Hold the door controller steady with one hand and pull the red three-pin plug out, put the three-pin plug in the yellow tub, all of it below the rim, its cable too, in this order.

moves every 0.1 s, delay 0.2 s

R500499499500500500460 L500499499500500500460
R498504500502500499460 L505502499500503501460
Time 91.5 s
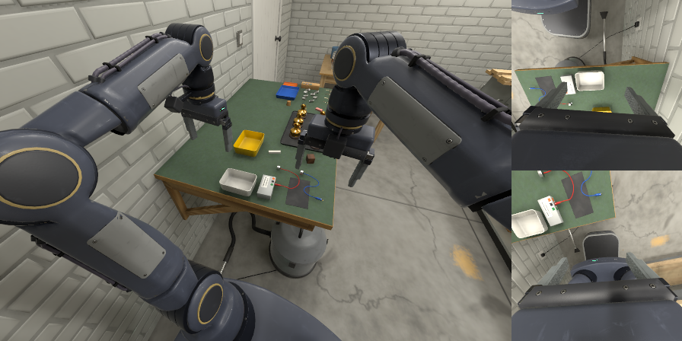C545 R539581323500600500589500455110e561537250 L468582355500600500411500545110e439539284

R494510503505499498460 L512508500499507502460
R489516505507498498500 L520513502499512504500
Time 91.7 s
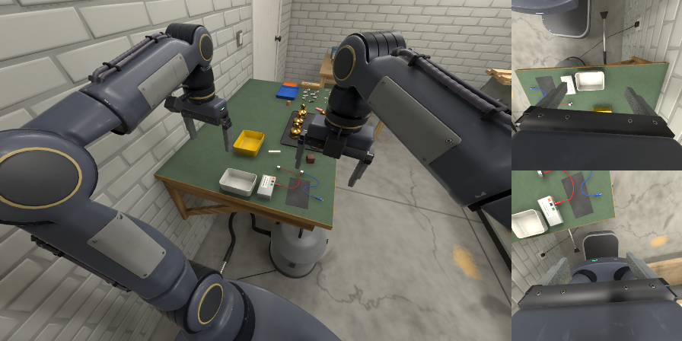C545 R539581324500600501589500455110e561537250 L468583355500600500411500546110e439539284

R486520508509497497500 L525517503498515505500
R485523509510497496464 L528518503498516505460
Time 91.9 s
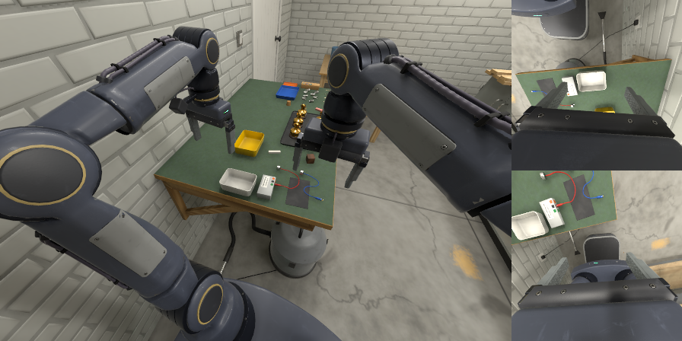C545 R537584325502600505590501456097e561537249 L472585356497600499415498553094e440539286

R483525510512497495500 L529519503498517505460
R481526511513498496500 L529519503498518505460
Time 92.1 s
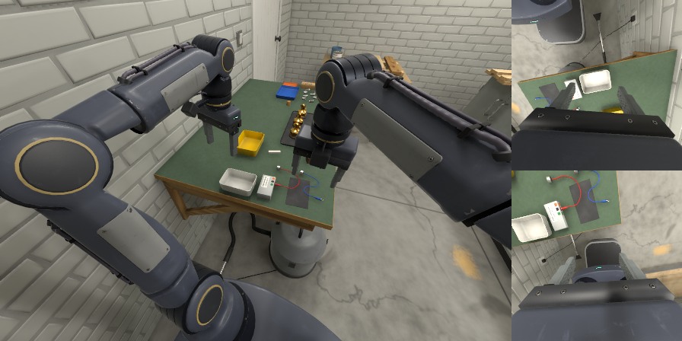C545 R533589327505599512591501458069e560536247 L477589357493600498422496562066e442539290

R482526511513497496500 L528519504498518505471
R482527511512497496500 L529519504498518505500
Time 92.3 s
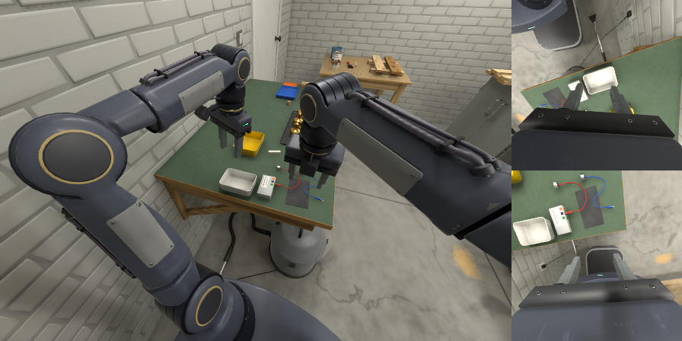C545 R529596330508597523592502460061e558536246 L485594358488599497433494574030e445539295

R482526510512497495500 L528518504498518505500
R481525510512497495500 L528518504498518505500
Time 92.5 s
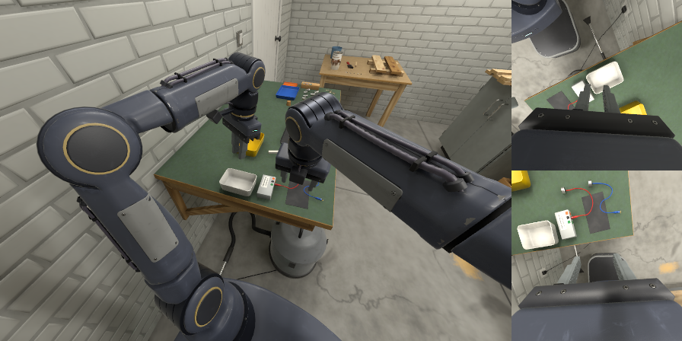C545 R525602333511594531593502462061e556536246 L491599359484599497443493582022e448540299

R481525510513497496500 L527518504498517505500
R482526511513497496500 L528518504498517506500
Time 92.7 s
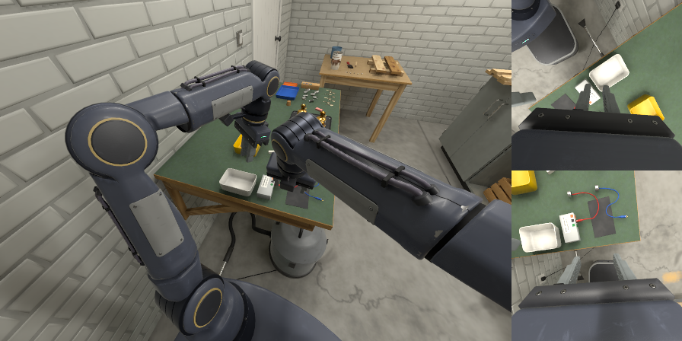C545 R521607335513591539593502465061e553536246 L496602360480598498454493589022e452541304

R482527511513497495500 L528518504498518506500
R482527512512497495500 L528518505498518505500
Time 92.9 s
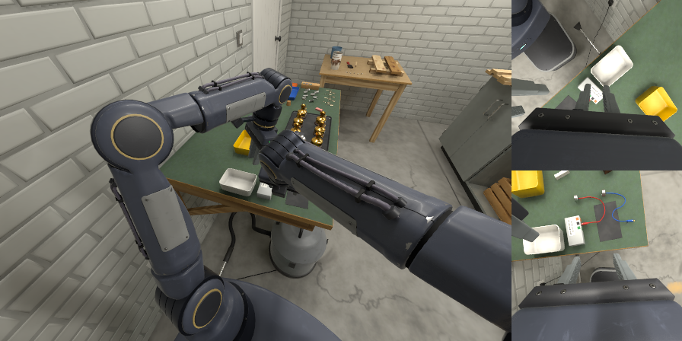C545 R518611337514588546594502466061e550536247 L500605361477597498463493592022e457542309

R482527513511497496500 L528519505498517505500
R485528515511497496500 L529520505498517505500
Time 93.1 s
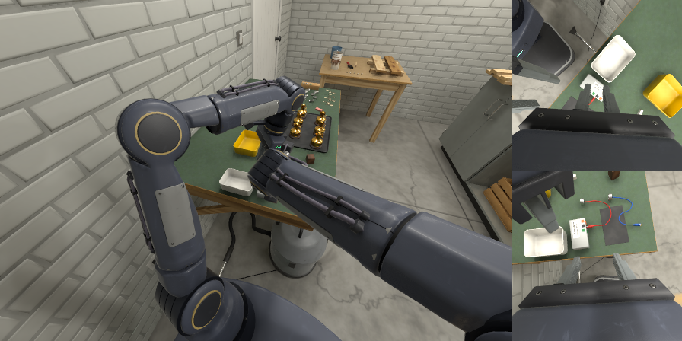C545 R514617340517583553595501468061e544537248 L506609362473596500475493597022e462544313

R487528516510497496500 L529522505498518505500
R489526515509498497500 L527524505498518505500
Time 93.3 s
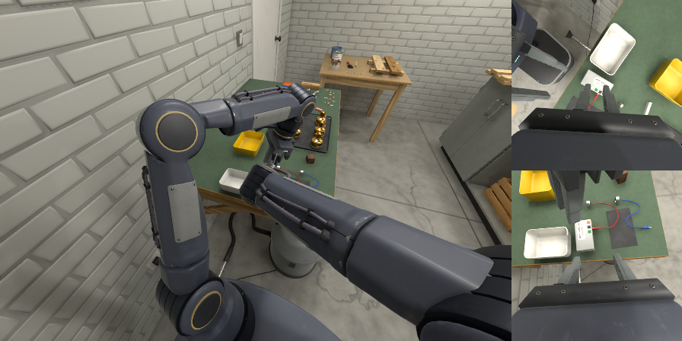C545 R511623343518578560595501470061e537539250 L512613363469595502487494599022e467547317

R491523515508498498500 L526528506498518505500
R494519513506498498500 L522530506498517505500
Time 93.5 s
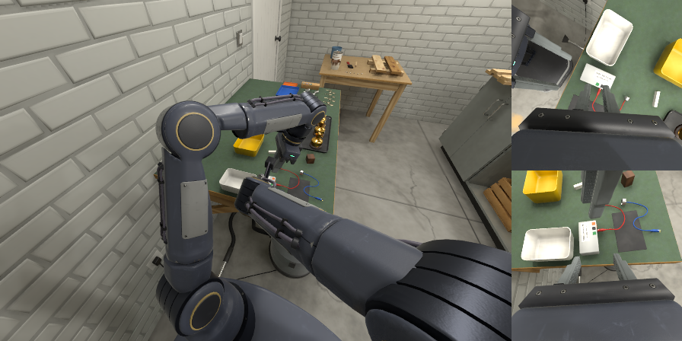C546 R508628346519574565596500472061e530541252 L518618365466594504500496600022e473549320

R496515511504499498500 L519532506498515505500
R497511507503500499500 L513527505499512504500
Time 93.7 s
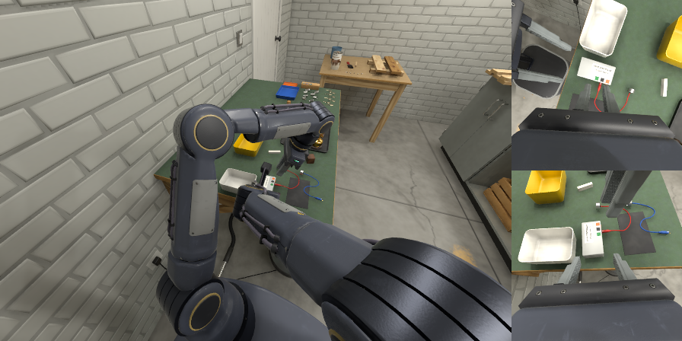C546 R507634350519570568596500473061e524544253 L523626367463593507516498599022e478552323

R499507504 L508520504500508502500
R499504502501499500500 L504512502500505501500
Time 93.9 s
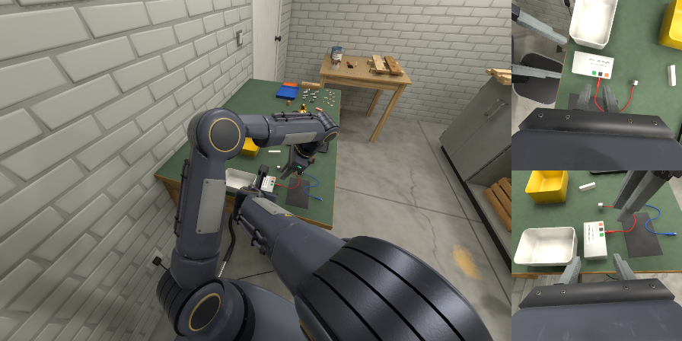C546 R506635351520569569596500473061e520546254 L525631367461592509522500598022e482555326

R500501501501499500500 L503508500
R500500500 L502503500500501500500
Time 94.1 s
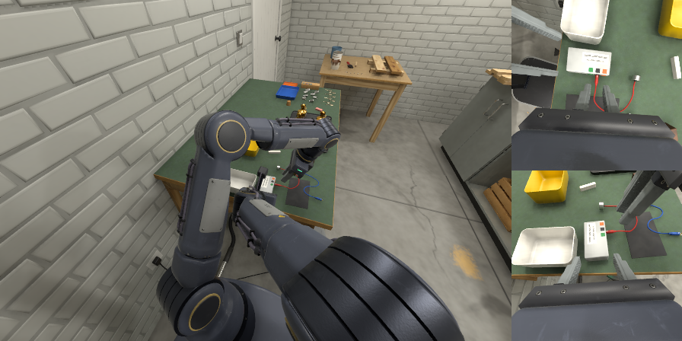C546 R506637352519569570596500474061e519547254 L526634368461591511526500597022e483557327

hold
L500499499
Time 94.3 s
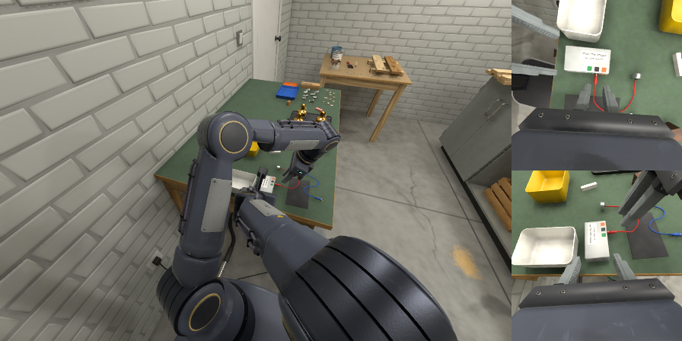C546 R506637352519568570597500474061e519547254 L527635368461591511526500596022e484557327

R501500499
hold
hold
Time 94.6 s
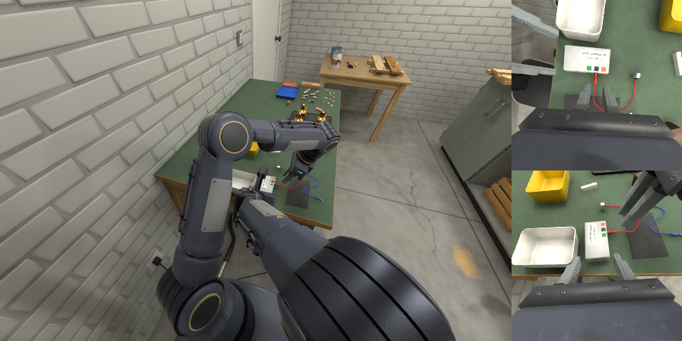C546 R506637352519568570597500474061e518547254 L527635368461591511526500596022e484557327

L500499498
R500498498 L500498497
hold
R500499498
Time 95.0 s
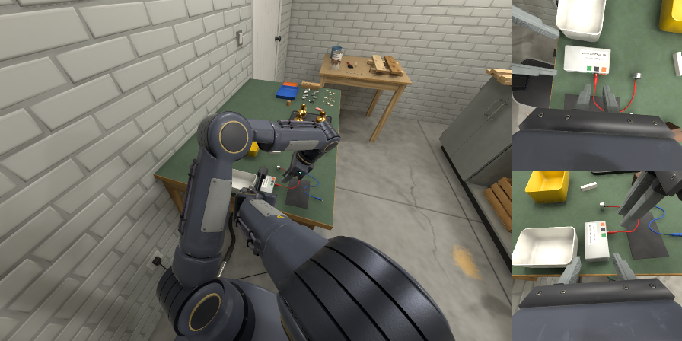C546 R506637352519568570597500474061e519547254 L526635368461591511526500596022e484557327

hold
hold
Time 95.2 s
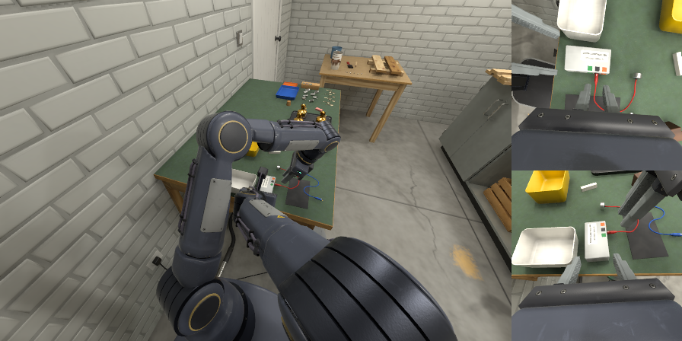C546 R506637352519568570597500474061e519547254 L526635368461591511526500596022e484557327

R503506504 L497506500
R505513510501501499500 L493513500
R505516514 L491518500
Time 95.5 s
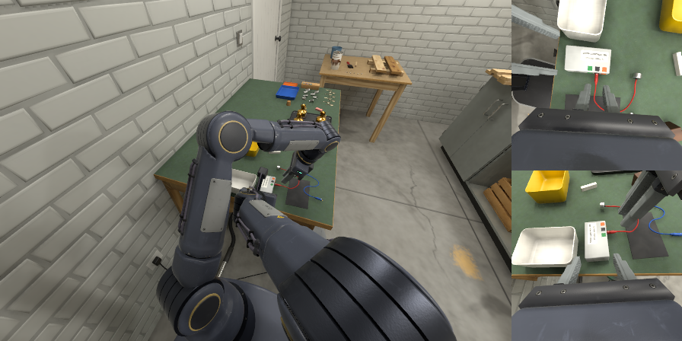C545 R506638353519568570597500474061e518548255 L526635368461591511526500596022e483557327

R503514513500500500500 L492517500
R504510510 L493515500
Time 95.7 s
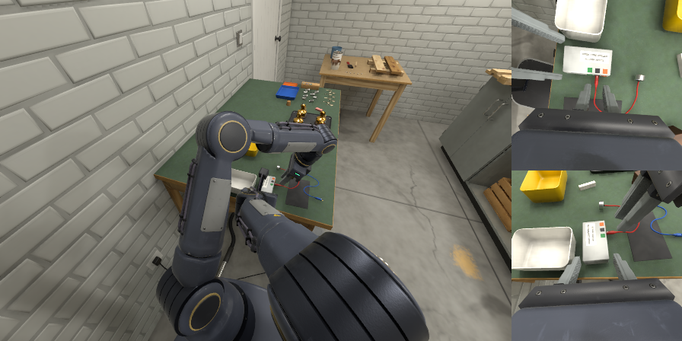C546 R507641356520568571596499473061e515551258 L524639368461591511526500596022e483557328

R504508507500500500460 L494513500
R502504503501500500460 L496509500
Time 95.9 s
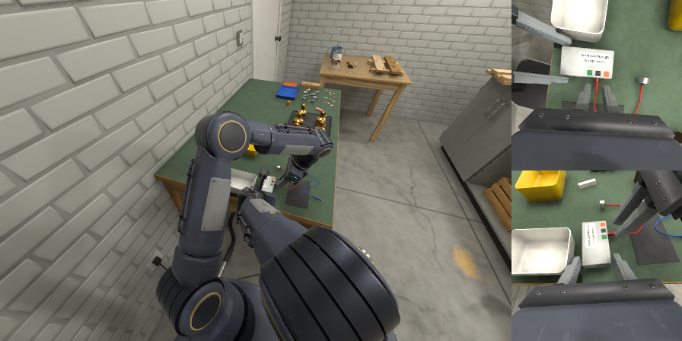C546 R508644359520568570596500473061e515552260 L522643369461591511526500596022e482558328

R501501500500500500460 L497505500
R500499499500500500460 L499502499
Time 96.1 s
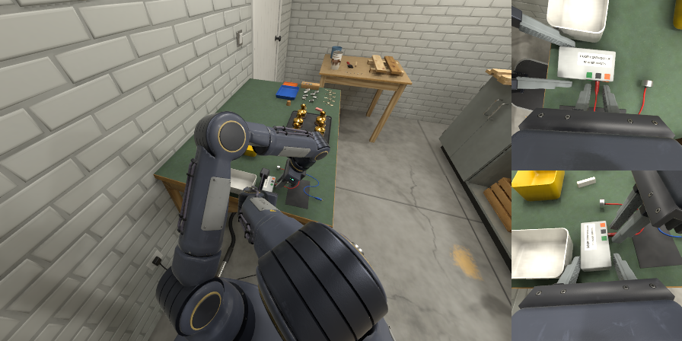C546 R509645359520568571596500473055e514553261 L522645369461591511526500596022e482558329

R500499499500500500490 L500501499
R500499499500500500490
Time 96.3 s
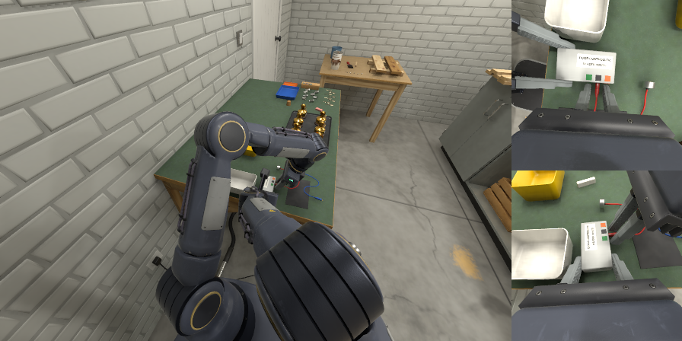C546 R509645359520568570596500473054e514553261 L521646369461591511526500596022e482558329

R500499499500500500490 L500499499500500500478
hold
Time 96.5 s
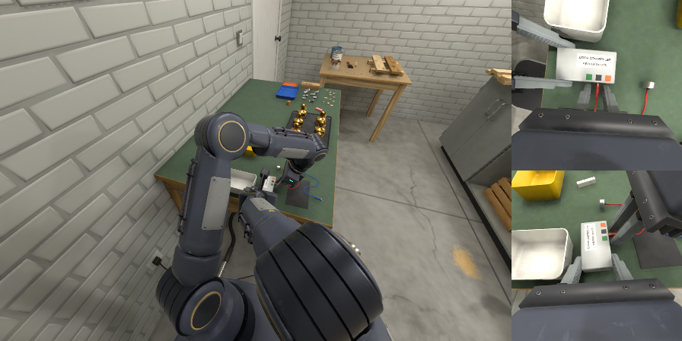C546 R509645359520568570596500473054e514553261 L521646369461591511526500596022e482558329

hold
hold
hold
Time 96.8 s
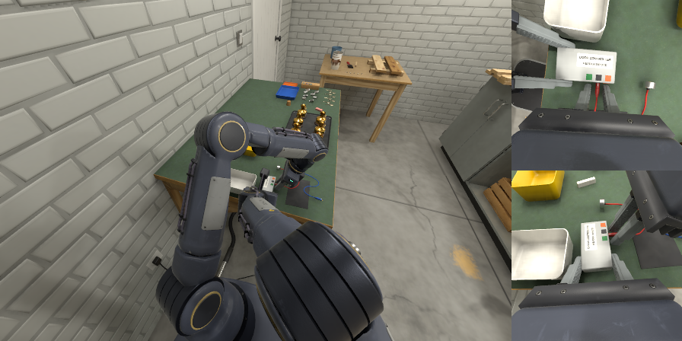C546 R508645359520568570596500473054e514553261 L521646369461591511526500596018e482558329

hold
hold
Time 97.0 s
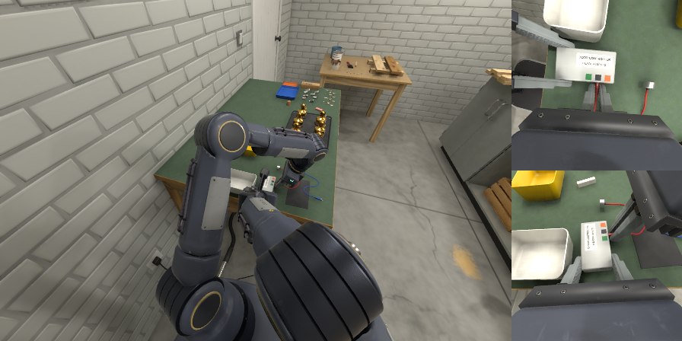C546 R508645359520568570596499473054e514553261 L521646369461591511527500596006e482558329

hold
L502499498
L504499497
L507499497
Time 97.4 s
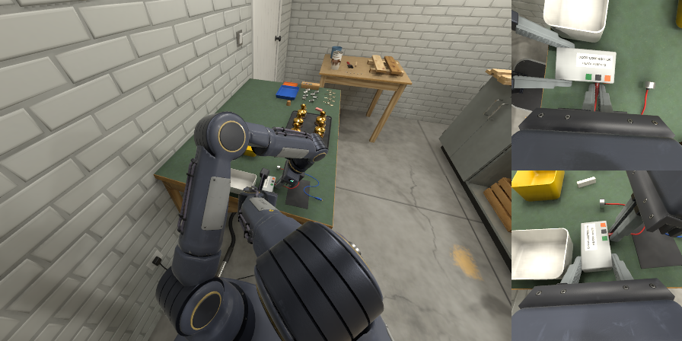C546 R509645359520568570596499473054e514553261 L521646369461591511527500596006e482558329

L509499496
L511499495
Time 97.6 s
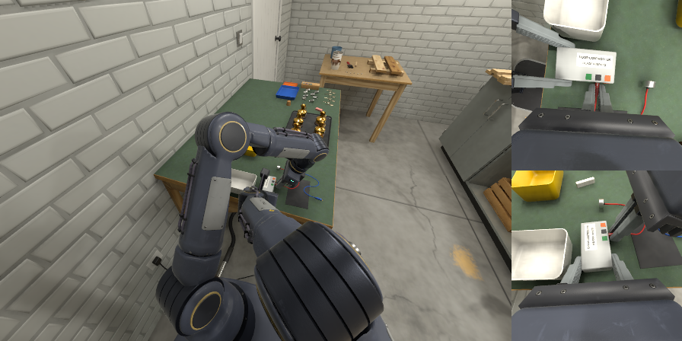C546 R509645359521568570596499472054e514553261 L522646369460591511526500596006e483559329

L513499495
L509499497
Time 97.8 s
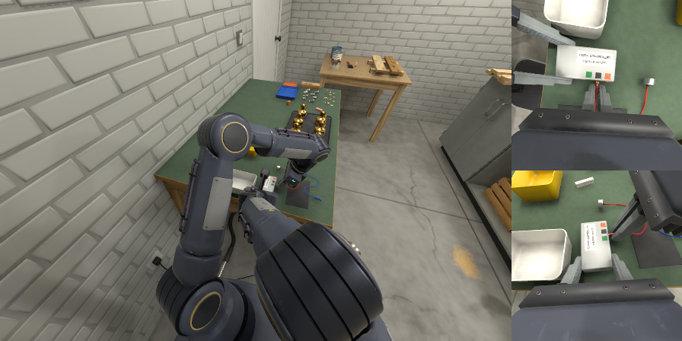C546 R509645359520568570596499473054e514553261 L524646368461591511527500596006e484559329

L506499497
L503499498
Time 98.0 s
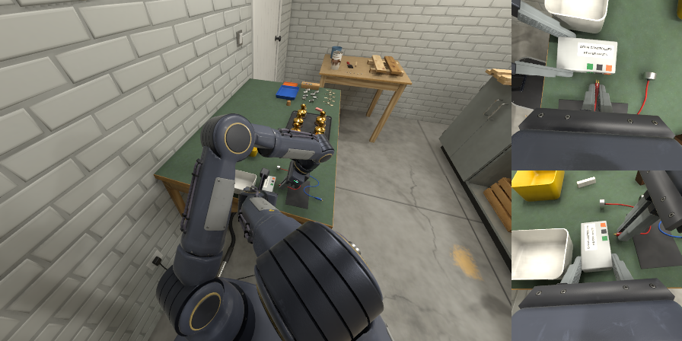C546 R508645360520568570596500473054e514553261 L526646368461591511526500596006e485560329

hold
hold
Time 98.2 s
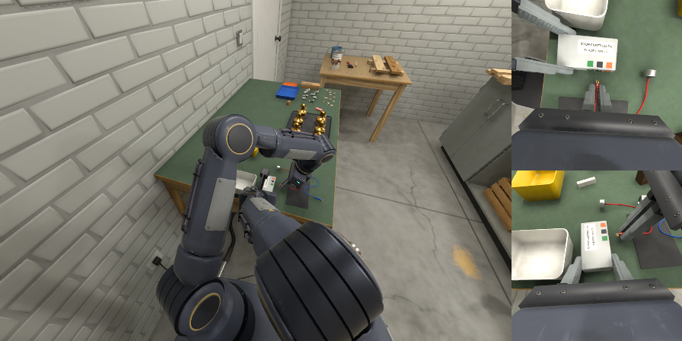C546 R509645359520568570596500473054e514553261 L527646367461591511526500596006e486560329

hold
R500499498500500500510 L500489500504504500500
R501499498500500500507 L499477503508507501500
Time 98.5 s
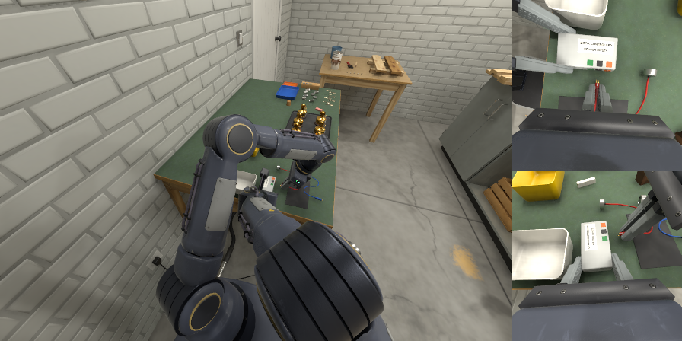C546 R508645359520568570596500473054e514553261 L527646367461591511526500596006e486560329

L499466505511511500500
R500498499 L498463508513512500500
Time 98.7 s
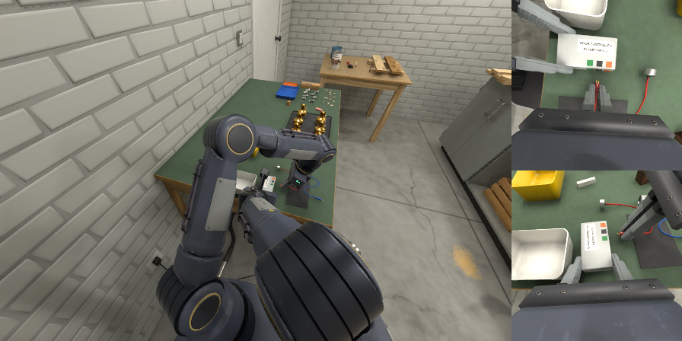C546 R508645359520568570596500473054e514553261 L527643368461591515530497595006e485557327

R499494497 L498460512514514500500e483483484
R498489493 L497462515514514501500
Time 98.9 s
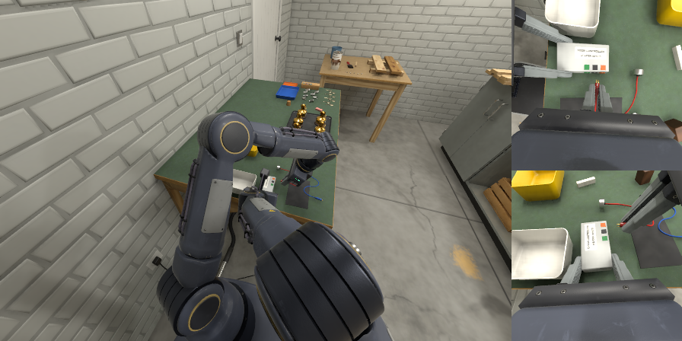C546 R509645359520568570596499473059e514553261 L526636369463589525537490592006e482553323

R498480488 L497463519514514501500
R496473485 L497464521515514501500
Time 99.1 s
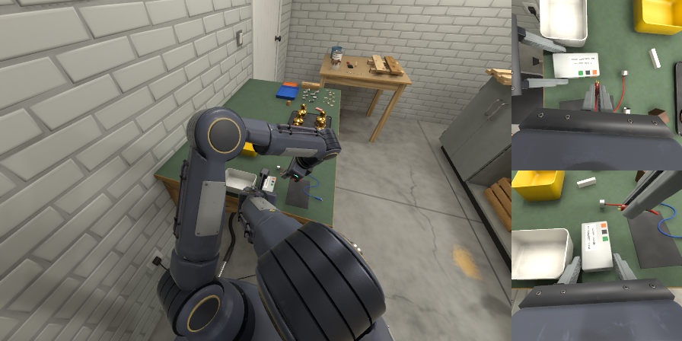C546 R508643358520568570596499473061e515552260 L526627373466585540548479585006e478550320

R491468487 L496466524515514500500
R487469491500500500540 L495468527515514500500
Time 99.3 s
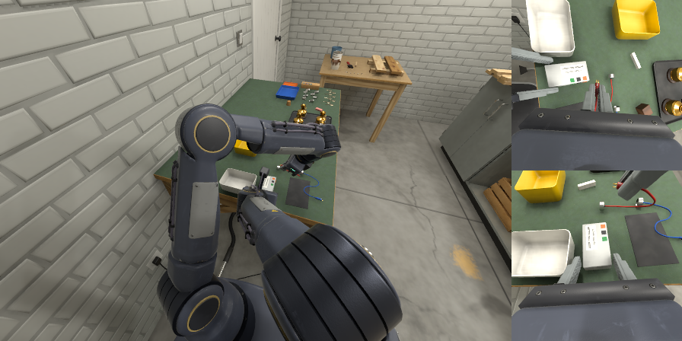C546 R508639356520568570596499473061e518549257 L525621376469582549554473580006e475547317

R485476498500500500540 L494469530514514500500
R487484502500500500540 L495470531514514500500
